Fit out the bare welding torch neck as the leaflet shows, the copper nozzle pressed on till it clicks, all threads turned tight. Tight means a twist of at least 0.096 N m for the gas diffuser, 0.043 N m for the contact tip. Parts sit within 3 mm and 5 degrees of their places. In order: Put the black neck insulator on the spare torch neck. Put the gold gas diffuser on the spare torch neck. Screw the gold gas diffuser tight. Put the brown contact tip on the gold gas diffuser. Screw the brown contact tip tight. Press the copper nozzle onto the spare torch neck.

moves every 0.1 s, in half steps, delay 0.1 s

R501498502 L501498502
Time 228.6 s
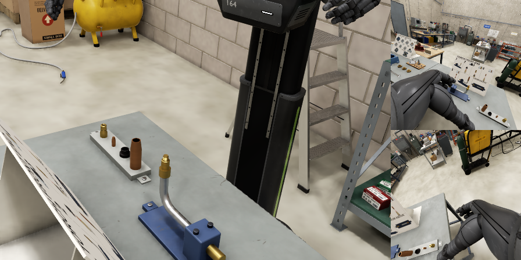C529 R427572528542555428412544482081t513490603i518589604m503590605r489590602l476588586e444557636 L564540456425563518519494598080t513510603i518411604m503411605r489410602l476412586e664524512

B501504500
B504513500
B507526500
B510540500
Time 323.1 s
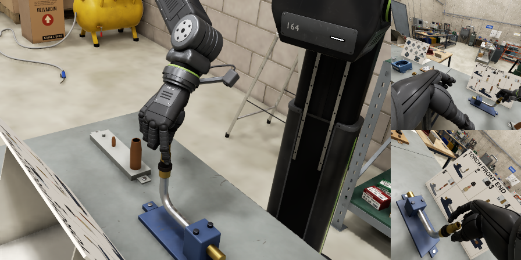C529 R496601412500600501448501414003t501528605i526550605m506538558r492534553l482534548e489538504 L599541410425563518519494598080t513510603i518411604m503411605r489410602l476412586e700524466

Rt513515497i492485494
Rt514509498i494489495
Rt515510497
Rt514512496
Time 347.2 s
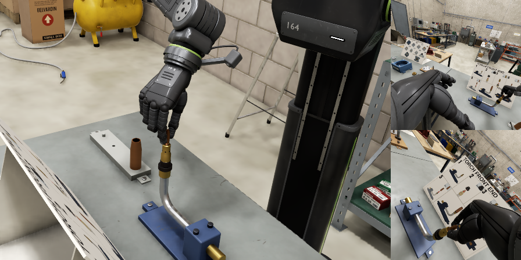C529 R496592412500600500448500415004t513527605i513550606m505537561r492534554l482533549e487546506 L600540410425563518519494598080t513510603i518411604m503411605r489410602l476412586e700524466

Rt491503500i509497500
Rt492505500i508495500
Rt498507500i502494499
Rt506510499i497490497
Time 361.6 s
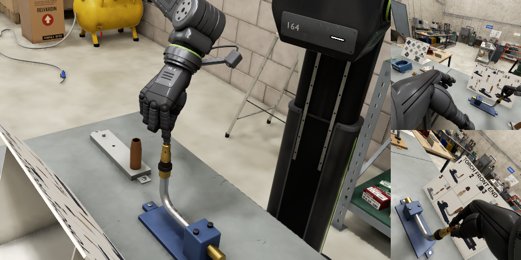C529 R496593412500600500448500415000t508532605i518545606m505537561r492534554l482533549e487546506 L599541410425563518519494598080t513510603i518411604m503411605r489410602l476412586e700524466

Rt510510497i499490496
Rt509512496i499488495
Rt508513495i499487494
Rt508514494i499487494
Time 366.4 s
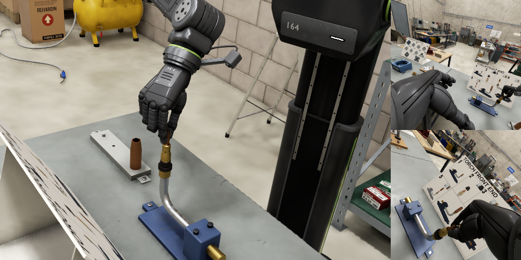C529 R496593412500600500448500415002t512528605i513548606m505537561r492534554l482533549e487546506 L599540410425563518519494598080t513510603i518411604m503411605r489410602l476412586e700524466

Rt498497500i502503500
Rt494500500i506500500
Rt491503500i509497500
Rt492505500i508496500
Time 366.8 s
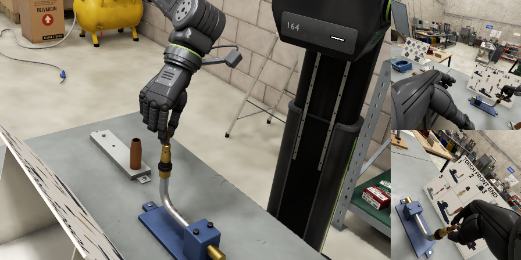C529 R496592412500600500448500415005t509526605i518550606m505537561r492534554l482533549e487546506 L600541410425563518519494598080t513510603i518411604m503411605r489410602l476412586e700524466

Rt497507499i502494499
Rt505510499i496490498
Rt511513498i494486496
Rt513507499i496490497
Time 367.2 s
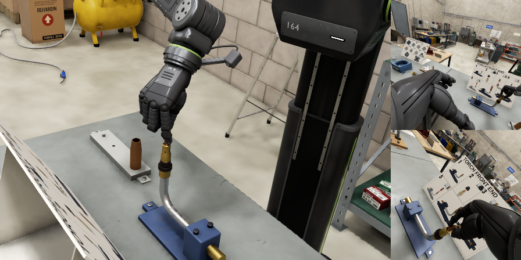C529 R496592412500600500448500415000t506534605i521544605m505537561r492534554l482533549e487546506 L599541410425563518519494598080t513510603i518411604m503411605r489410602l476412586e700524466

hold
Rt511507498i497491496
Rt510509497i497490495
Rt510511496i497489494
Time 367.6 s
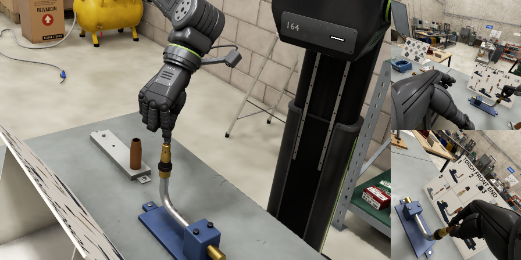C529 R495592412500600500448500415000t509532605i519544606m505537561r492534554l482533549e487546506 L599541410425563518519494598080t513510603i518411604m503411605r489410602l476412586e700524466

Rt509512495i497488494
Rt509513495i498487494
hold
Rt507515495i502487495
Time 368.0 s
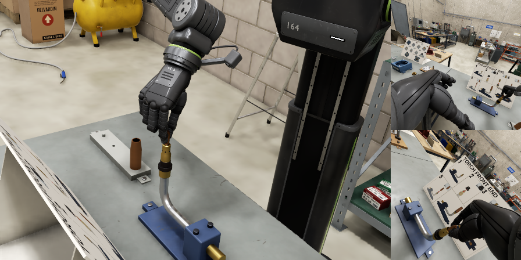C529 R495593412500600500448500415000t511530605i515546606m505537561r492534554l482533549e487546506 L599541410425563518519494598080t513510603i518411604m503411605r489410602l476412586e700524466

Rt503514495i502486495
Rt502508497i500492497
Rt501498499i498501499
Rt502494500i497505499
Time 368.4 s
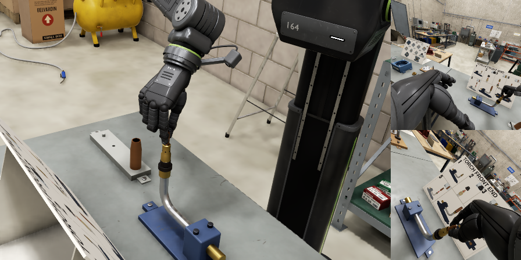C529 R496592412500600500448500415000t511530605i515547606m505537561r492534554l482533549e487546506 L599540410425563518519494598080t513510603i518411604m503411605r489410602l476412586e700524466

hold
hold
hold
Rt499499500
Rt500501500
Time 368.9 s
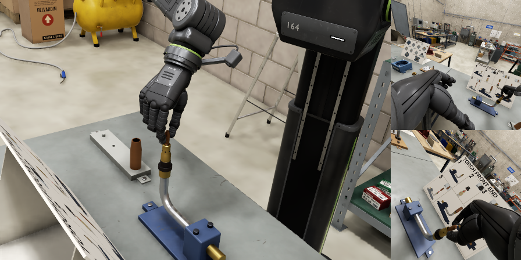C529 R496592412500600500448500415006t513525605i513551605m505537562r492534554l482533549e487546506 L599541410425563518519494598080t513510603i518411604m503411605r489410602l476412586e700524466

Ri500501500m500500501
Rt500501500i500502500r500499501l500500501
Rt500502500i500500501m500499501
Rt500506500i500496500
Ri500495500
Rt500506500i501493500
Rt500501499
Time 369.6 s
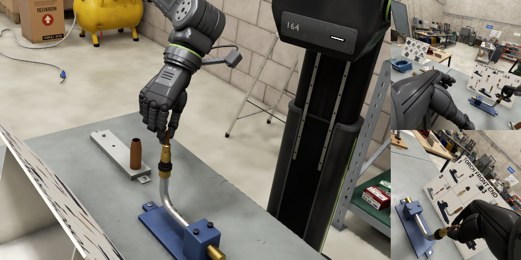C529 R496592412500600500448500415001t513529605i513549606m505536563r492533555l482533550e487546506 L600540410425563518519494598080t513510603i518411604m503411605r489410602l476412586e700524466

Rt500505498i501496498
Rt501511496i502491495m500500498r500501498l501500499
Rt501516494i502487493m500500497r500500497l501500498
Rt502516494
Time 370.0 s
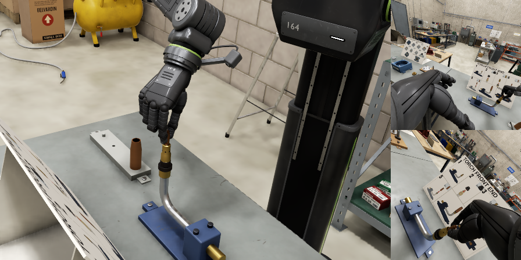C529 R496593412500600500448500415000t513530605i514547605m505536562r492534554l482533549e487546506 L599541410425563518519494598080t513510603i518411604m503411605r489410602l476412586e700524466

Rm500500497r500500498l500500498
Rt502514495i502488495r500500498l500500498
Rt501510497i501492497m500500497r500500498
Rt501507498i501495498r500500498l500500498
Rm500500497r500501498
Rl500501498
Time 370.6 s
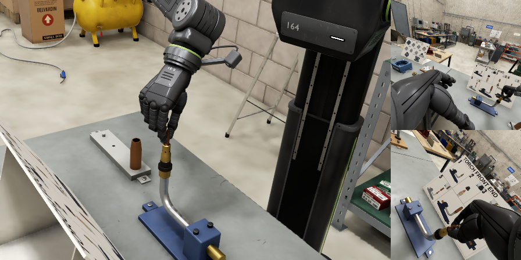C529 R496593412500600500448500415000t513530604i514547605m505537557r492533550l482533546e487546506 L599540410425563518519494598080t513510603i518411604m503411605r489410602l476412586e700524466

Rm500501498
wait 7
Rt502511496i502489496m500500501r500500501l500500501
Rt500498500i500502500m500500502r500500502
Rt499495500i500505500l500500502
Rt496496500i503504500m500500502r500500502
Rt493500500i506501500m500500502
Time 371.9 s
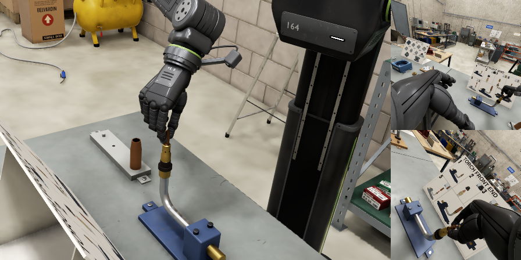C529 R496592412500600500448500415004t512527604i514550605m506538556r492534551l482534546e487546506 L599541410425563518519494598080t513510603i518411604m503411605r489410602l476412586e700524466

Rt491503500i508497500m500500502r500499502l501499501
Rt493505500i507496500
Rt500507499i502494499m500500501l500500501
Rt507511498i496490497m500500501r500500501l500500501
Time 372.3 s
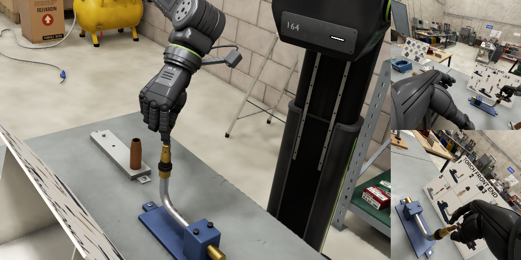C529 R496592412500600500448500415002t503529605i522549605m506537558r492534553l482533547e487546506 L599541410425563518519494598080t513510603i518411604m503411605r489410602l476412586e700524466

Rt512513497i494486495
Rt512508499i495491497m500500501
Ri497492497r500500501l500500501
Rt512508498
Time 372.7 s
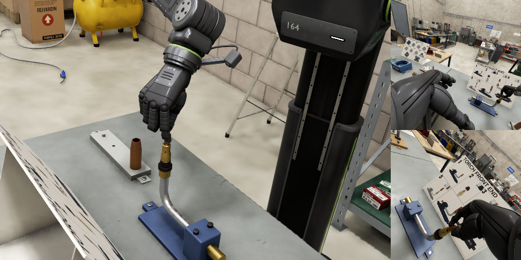C529 R496592412500600500448500415000t507533605i518545605m505537559r492533554l482533548e487546506 L599541410425563518519494598080t513510603i518411604m503411605r489410602l476412586e700524466

Rt511511496
Rt510512495i498489495
Rt510513495i498488494
Rt509514495i498487494m500500501
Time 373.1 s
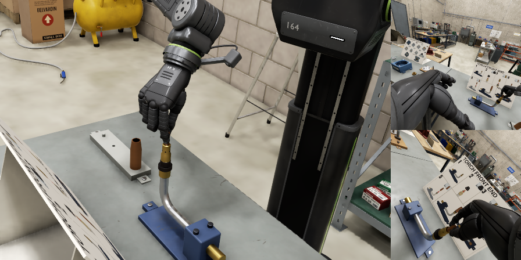C529 R495592412500600500448500415000t509532605i518546605m505537560r492533555l482533549e487546506 L599540410425563518519494598080t513510603i518411604m503411605r489410602l476412586e700524466

Rt509515494
hold
Rt504499500i500502500
Rt503496500i499504500
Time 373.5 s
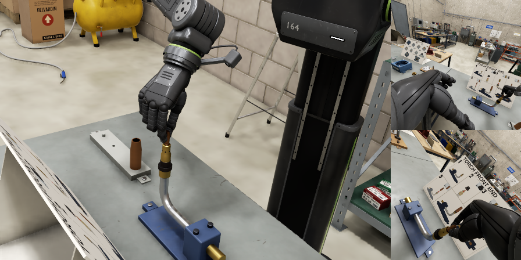C529 R495592412500600500448500415000t511531605i514546605m506537561r492533555l482533549e487546506 L599540410425563518519494598080t513510603i518411604m503411605r489410602l476412586e700524466

Rt503495500i499506500
Rt500496500i500504500
Rt495498500i505502500
Rt490502500i508498500
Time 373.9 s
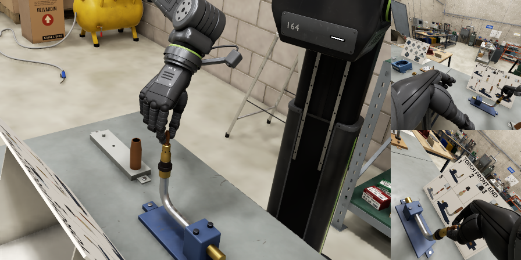C529 R496592412500600500448500415005t514527605i513551605m506538561r492533555l482533549e487546506 L600541410425563518519494598080t513510603i518411604m503411605r489410602l476412586e700524466

Rt490505500i509495500
Rt495507500i505494500
Rt503510499i499491498
Rt510513498i494487496
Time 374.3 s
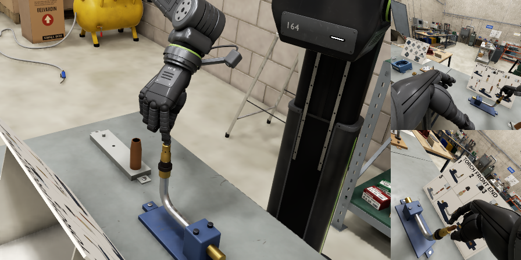C529 R496592412500600500448500415000t503531605i523547605m506538561r492533555l482533549e487546506 L599541410425563518519494598080t513510603i518411604m503411605r489410602l476412586e700524466

Rt512513497i495486495
Rt512507498i497492497
Rt512507498i497492496
Rt511507497i495491495
